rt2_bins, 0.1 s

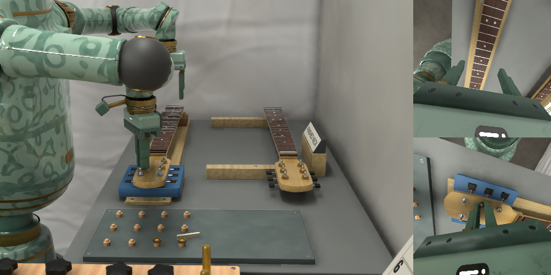R 321 -7 54, 0 0 -100, -47 88 0, 12. L 343 314 141, 0 0 -100, 100 0 0, 75. Base. Camera 502 -1183 469, -3 96 -29, 100 3 -1

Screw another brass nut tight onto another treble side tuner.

0 128 128 128 128 128 87 255 128 128 128 128 128 128 81 128 128 128
